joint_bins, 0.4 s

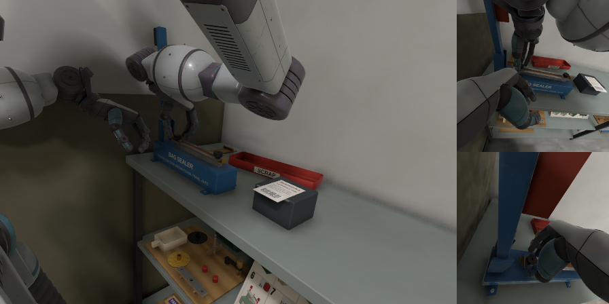R joints 71 -10 -92 94 29 -115 118, 466 314 118, 0 0 -100, 92 -39 0, 32, tips 20 32 153, 34 84 154, 9 84 155. L joints -32 15 30 140 66 -66 18, 293 273 107, 6 -71 -70, -98 -19 11, 30, tips 21 -33 153, 30 -83 155, 6 -83 155. Torso joints 555. Base. Camera -27 -439 334, 68 68 -29, 72 -68 10

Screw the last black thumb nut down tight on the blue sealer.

134 135 123 138 127 144 110 73 128 129 129 129 126 128 128 128 128 128 128 128 128 127 128 128 66 128 128 128 128 128 128 128 128 128 128 128 128 128
